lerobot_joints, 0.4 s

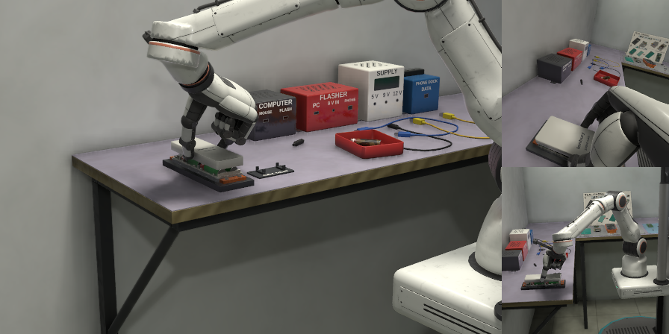R joints -44 26 85 -75 108 120, 592 266 57, 39 -5 -92, -7 -100 2, 39, tips 22 17 177, 23 91 178, 9 64 89, -15 61 80, -31 59 73. Torso joints 346. Camera -713 1162 471, 77 -58 -28, -61 -80 0
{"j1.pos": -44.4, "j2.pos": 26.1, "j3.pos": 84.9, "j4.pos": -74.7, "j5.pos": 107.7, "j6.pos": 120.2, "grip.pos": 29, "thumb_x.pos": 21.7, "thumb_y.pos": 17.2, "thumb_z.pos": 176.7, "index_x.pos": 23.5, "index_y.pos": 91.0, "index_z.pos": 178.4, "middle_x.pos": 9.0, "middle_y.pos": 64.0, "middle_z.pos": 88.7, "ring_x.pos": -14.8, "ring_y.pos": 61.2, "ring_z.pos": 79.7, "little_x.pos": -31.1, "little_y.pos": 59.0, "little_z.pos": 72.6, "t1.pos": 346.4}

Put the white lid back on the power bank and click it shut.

{"j1.pos": -44.4, "j2.pos": 26.6, "j3.pos": 84.6, "j4.pos": -74.9, "j5.pos": 108.0, "j6.pos": 120.1, "grip.pos": 18, "thumb_x.pos": 25.3, "thumb_y.pos": 58.1, "thumb_z.pos": 168.7, "index_x.pos": 27.9, "index_y.pos": 54.8, "index_z.pos": 164.2, "middle_x.pos": 9.1, "middle_y.pos": 63.6, "middle_z.pos": 88.9, "ring_x.pos": -15.1, "ring_y.pos": 61.7, "ring_z.pos": 79.3, "little_x.pos": -30.3, "little_y.pos": 58.9, "little_z.pos": 73.1, "t1.pos": 346.4}
